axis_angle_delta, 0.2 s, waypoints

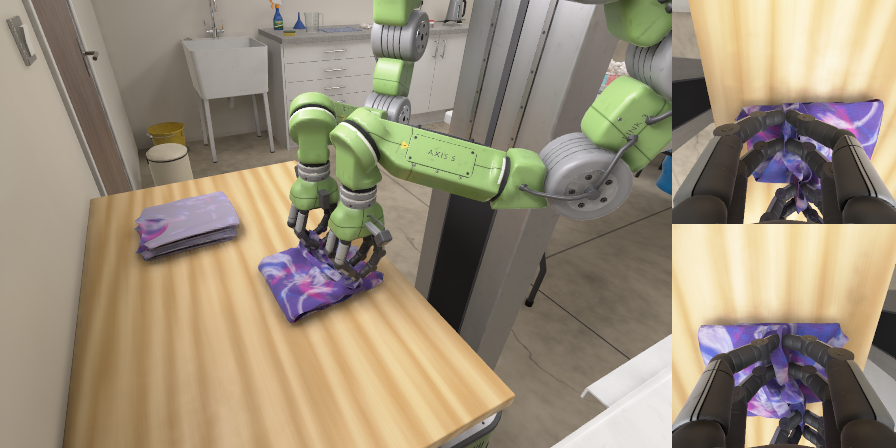R 292 -66 56, 0 0 -100, -100 -2 0, 0, tips 18 -9 144, 18 6 142, -18 9 143, -18 -8 143. L 264 54 60, 0 0 -100, 100 2 0, 0, tips 18 8 144, 18 -7 143, -18 -7 143, -18 9 144. Base. Camera 525 508 518, -36 -74 -57, -90 43 1

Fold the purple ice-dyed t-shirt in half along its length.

right position: -0.4 0.0 -0.9; thumb: 0.0 2.1 -1.2; index: 0.0 -2.6 -1.6; middle: 0.0 -3.0 -1.8; ring: 0.0 2.9 -1.8
left position: -0.4 0.0 -1.0; thumb: 0.0 -2.2 -1.2; index: 0.0 3.0 -1.9; middle: 0.0 3.0 -1.9; ring: 0.0 -3.1 -1.9
base: 0.0 0.0 0.0
